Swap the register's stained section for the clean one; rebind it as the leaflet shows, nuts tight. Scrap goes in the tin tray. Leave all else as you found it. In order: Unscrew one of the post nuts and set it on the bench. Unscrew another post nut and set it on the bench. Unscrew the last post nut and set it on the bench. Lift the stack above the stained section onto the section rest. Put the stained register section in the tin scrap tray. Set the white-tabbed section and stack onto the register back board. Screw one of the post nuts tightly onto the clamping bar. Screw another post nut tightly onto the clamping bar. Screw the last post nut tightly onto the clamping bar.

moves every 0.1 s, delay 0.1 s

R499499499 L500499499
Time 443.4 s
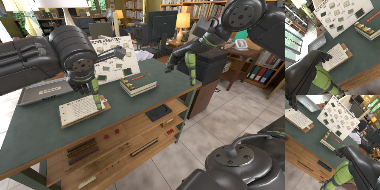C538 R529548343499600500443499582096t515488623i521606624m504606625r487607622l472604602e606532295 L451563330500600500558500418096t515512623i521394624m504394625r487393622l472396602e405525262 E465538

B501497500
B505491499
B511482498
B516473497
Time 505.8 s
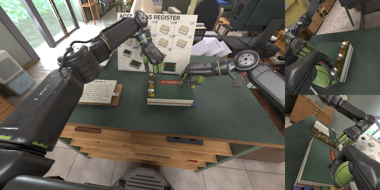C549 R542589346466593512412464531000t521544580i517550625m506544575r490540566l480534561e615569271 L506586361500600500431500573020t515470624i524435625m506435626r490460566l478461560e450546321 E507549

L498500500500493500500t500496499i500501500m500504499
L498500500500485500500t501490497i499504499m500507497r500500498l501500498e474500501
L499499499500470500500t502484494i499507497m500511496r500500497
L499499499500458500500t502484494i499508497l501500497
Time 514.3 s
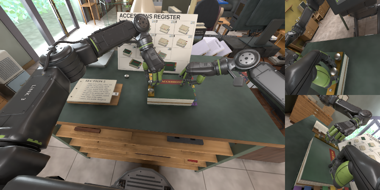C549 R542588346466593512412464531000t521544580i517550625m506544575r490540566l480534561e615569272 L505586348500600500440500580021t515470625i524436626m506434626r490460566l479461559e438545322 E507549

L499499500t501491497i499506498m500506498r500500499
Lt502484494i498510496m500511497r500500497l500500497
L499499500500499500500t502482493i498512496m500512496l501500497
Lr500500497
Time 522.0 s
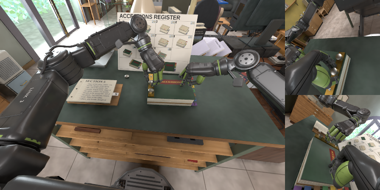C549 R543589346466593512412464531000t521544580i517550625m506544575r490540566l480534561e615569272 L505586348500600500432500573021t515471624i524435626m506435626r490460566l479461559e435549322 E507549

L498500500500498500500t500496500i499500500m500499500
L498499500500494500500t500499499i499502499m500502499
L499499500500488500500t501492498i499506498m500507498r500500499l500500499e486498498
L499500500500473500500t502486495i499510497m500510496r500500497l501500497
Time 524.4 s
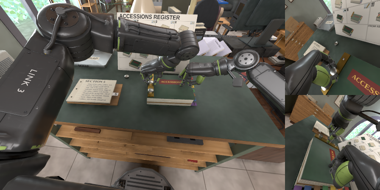C549 R542589346466593512412464531000t521544580i517550625m506544575r490540566l480534561e614569272 L506585348500600500589500454017t516469624i524437625m506437625r490457556l478458551e457523315 E507549

L498500499500500500500
L499499499500500500500
hold
hold
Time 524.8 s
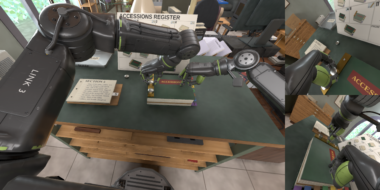C549 R542589346466593512412464531000t521544580i517550625m506544575r490540566l480534561e614569272 L506585348500600500590500455017t516469624i524437625m506437625r490457556l478458551e457523315 E507549

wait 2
L499500499500502500500t500491498i499505499m500504499
L499500499500503500500t500499500i500501500m500501500e501493497
L499500499500509500500t500502500i500498500m500498500e498487495
L499500499500518500500t500504500i500496500m500496500
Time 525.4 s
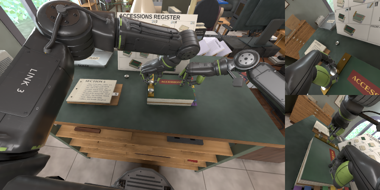C549 R542589346466593512412464531000t521544580i517550625m506544575r490540566l480534561e614569272 L506586348500600500587500450020t516470625i524436626m506436625r490457556l478458551e457520314 E507549

L499499500500534500500
L499499500499548500500m500498500
L498499499499554499500i500499500r500500501l500500501
L498500499500555499500r500502504l500502504
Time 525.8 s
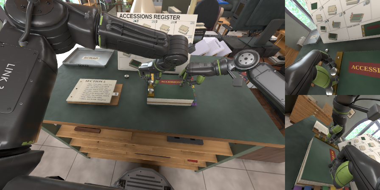C549 R542589346466593512412464531000t521544580i517550625m506544575r490540566l480534561e614569272 L506585348500600500540500408026t516473625i524433626m506433625r490457556l478458551e442517315 E507549

L499500499500556499500l500501503e447506498
L499499499500556499500t499501500r500500503l500500503
L499499500500552499500r500500502l501500502e454514495
L498500500500548499500m500499500r500500502
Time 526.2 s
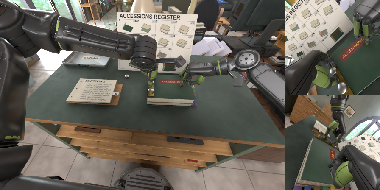C549 R543588346466593512412464531000t521544580i517550625m506544575r490540566l480534561e615569272 L506585347499600500461500408027t515474625i524433625m506433625r490458560l478459555e421521314 E507549

L499500500499545499500r500500502l500500502
L499499501499541499500r500500502l500500502
L499499501500539499500r500500502
L500499501500539499500e493529505
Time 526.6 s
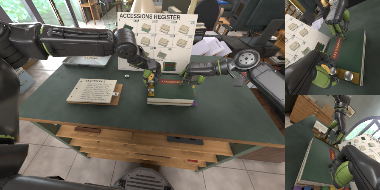C549 R543588346466593512412464531000t521544580i517550625m506544575r490540566l480534561e615569272 L505585347499600500418499443027t515474624i524432625m506432625r490459563l478459557e413527313 E507549

L500499501500540499500r500500502l500501501e501540509
L499499501500541500500e510549511
L498500501501545500500
L498500502501550500500r500501501l501500501
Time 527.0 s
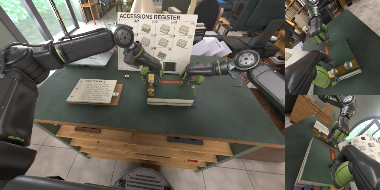C549 R543589346466593512412464531000t521544580i517549625m506544575r490540566l480534561e615569272 L505586348500600500400500500028t515474625i524432625m506432625r490459565l478460558e414544316 E507549

L500499502500554500500
L500499501500554500500r500501501l501500501
Re499504500 L500499500500538500500e539495506
hold
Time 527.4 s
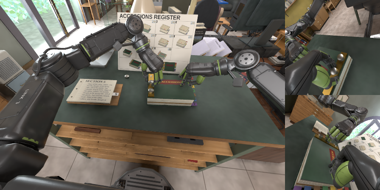C549 R542589346466593512412464531000t521544580i517550625m506544575r490540566l480534561e614570271 L505586348501600499430501572028t515474625i524432625m506432625r490460566l479460559e434549321 E507549

L499499500501503501500
hold
Lt500496500i500504500m500503500
Lt500495500i500506500m500505500
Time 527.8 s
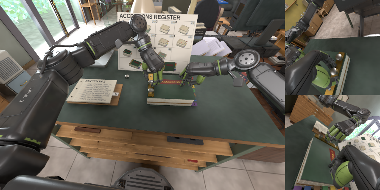C549 R543589346466593512412464531000t521544580i517550625m506544575r490540566l480534561e615570272 L505585348500600500432500574026t515474625i524433626m506432625r490460566l479460559e436548322 E507549

L499500500500499500500t500495500
L499500500500498500500t500495500i499501500m500499500
L498500501500498500500t500498499i499503499m500502499
L499499500500494500500t500492497i499506498m500506498r500500499l500500499
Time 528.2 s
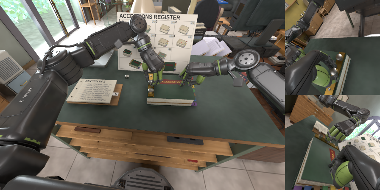C549 R543589346466593512412464531000t521544580i517550625m506544575r490540566l480534561e614570272 L505586348500600500431500572020t515469625i524436626m506433626r490460566l479460559e435549322 E507549

L499499500500487500500t501488496i499509497m500509497r500500497l500500497
L499499500501471500500t501487496i499509497m500509497
L499499499501454500500t502485496i498509498m500509497r500500497l501500497e454495491
L499499499500448499500t501484495i498509498m499510497r500500497
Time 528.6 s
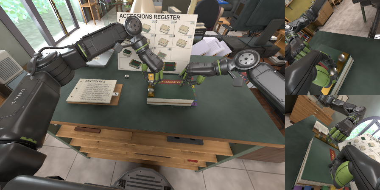C549 R542589346466593512412464531000t521544580i517550625m506544575r490540566l480534561e614570272 L505586348499600501407499538017t515468624i524438625m507435625r490460563l479460556e423548320 E507549

L499499499500451499500i498509497m499510496r500500497l501499498e464482488
L500500500500454499500r500500497l500500498
L500500500500457499500r500500497l500500498
L499499500500459500500e492474493
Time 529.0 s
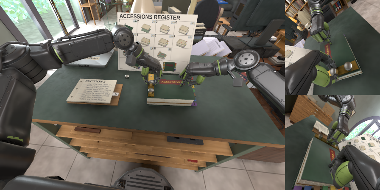C549 R543589346466593512412464531000t521544580i517550625m506544575r490540566l480534561e614570272 L505586348500600500404500470016t515468624i524439625m506435625r491460559l479460554e411541315 E507549

L499499500500459500500m500509497r500499498l500499498
L499500500500458500500e510473498
L499500500500457501500
L499500500500454501500r499499499l500499499
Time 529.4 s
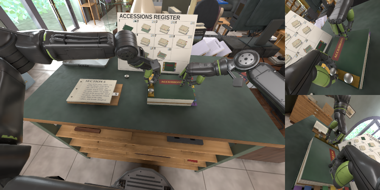C549 R543589346466593512412464531000t521544580i517550625m506544575r490540566l480534561e614570272 L506586347500600500439500421016t515468624i524439625m506435625r491459557l479459552e415530315 E507549

L499500500500449501500e538482506
L499500500500446501500
L499500500500444501500r500498499e552488505
L498500500500444501500t501486495i498507498m500508497
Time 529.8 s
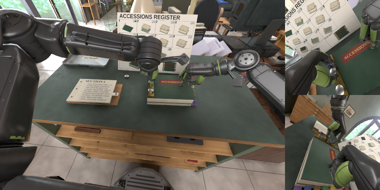C549 R542589346466593512412464531000t521544580i517550625m506544575r490540566l480534561e614570272 L506586348501600500513500401016t516468624i524439625m506435625r490458556l478458551e433524317 E507549

L498499500500444501500t501484495i498508498m499509497
L498499500500444501500t500485495i499507498m499508497e550501498
L498500500500446501500t500483494i499508497e548493492
L499499499500463500500
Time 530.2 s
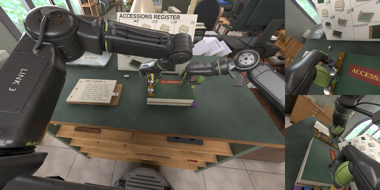C549 R542589346466593512412464531000t521544580i517550625m506544575r490540566l480534561e614570272 L506585348500600500576500435016t516468624i524439625m506436625r490457556l478458551e449524317 E507549

L499499499500485500500i498507498
L498499499i498508498
hold
L499499499500500500500
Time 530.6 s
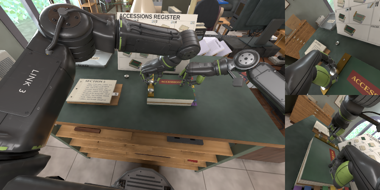C549 R542589346466593512412464531000t521544580i517550625m506544575r490540566l480534561e614570272 L506585348500600501589501455016t516468624i524439625m505436625r490457556l478458551e457523315 E507549

hold
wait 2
Lt499484495
L499499499499502499500t499492498i499504499m500504499
L498499499499504499500t500501500i500499500m500499500e498493498
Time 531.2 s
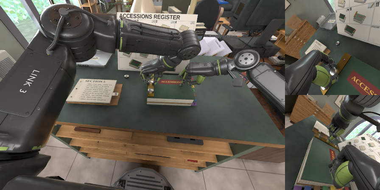C549 R542589346466593512412464530000t521544580i517550625m506544575r490540566l480534561e614570271 L506585348499600501589501455016t516468624i524439625m505436625r490457556l478458551e457523315 E507549

L498499498499509499500t500502500i500498500m500498500e496487496
L499500498500517500500t500503500i500496500m500496500
L499500499500534500500
L498500500499548499500m500499500
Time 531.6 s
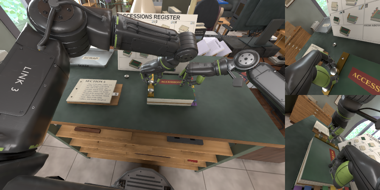C549 R542589346466593512412464531000t521544580i517550625m506544575r490540566l480534561e614570272 L506586348499600500573501432024t516472624i524435625m506432625r490457556l478458551e452519315 E507549

L498499500499555499500m500501500
L499499500500556499500
L499499499500555499500e448504497
L499499499500555499500t500501500i500498500r500502503l500502504
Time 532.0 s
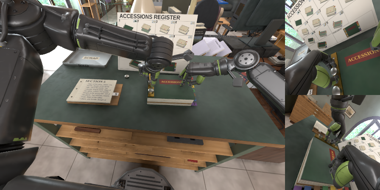C549 R542589346466593512412464531000t521544580i517550625m506544575r490540566l480534561e614570272 L506586348500600500509500400024t516472624i524434625m505433625r490457556l478458551e436518315 E507549

L499499499500552499500t499502500m500499500r500503504l500501503
L499500500500548499500
L499499500499544499500r500500502l500500502e472516496
L499499501499541499500r500500502l501501502
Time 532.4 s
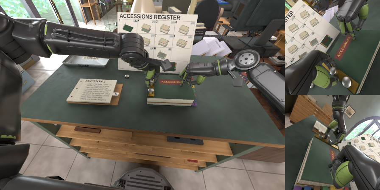C549 R543589346466593512412464531000t521544580i517550625m506544575r490540566l480534561e615570272 L505585347499600500432499426027t515474624i524432625m505432625r490460560l478460554e415525313 E507549

L499499501500539499500m501500500l501501503
L500499501500539499500r500500502e494531506
L500498501500539499500r500500502l500500502e503541510
L499499501500541500500r500500502e511547511
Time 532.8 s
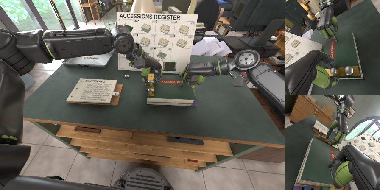C549 R543589346466593512412464531000t521544580i517550625m506544575r490540566l480534561e615570272 L505585348500600500403500476027t515474624i524432625m506432625r490460563l479461557e412539315 E507549

L498500501500545500500r500500502l500500502e523540512
L498500502500550500500r500500502
L499499502501554500500r500500502
Re499502500 L500500501500555500500e552497510
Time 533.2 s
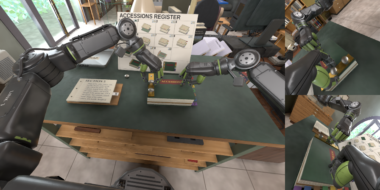C549 R543588346466593512412464531000t521544580i517550625m506544575r490540566l480534561e615569272 L505585348500600500412500547027t515474624i524432625m506432625r490460565l479461559e426550320 E507549

L500499500500537500500
L500498500501516500500
hold
hold
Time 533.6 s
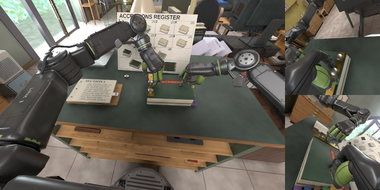C549 R542589346466593512412464531000t521544580i517550625m506544575r490540566l480534561e614570272 L505585348500600500433500574027t515474624i524432625m506432625r490460566l479461559e435549322 E507549

L499500500
hold
Lt500496500i500505500m500499500
L499500500500499500500
Lt500496500i499506500
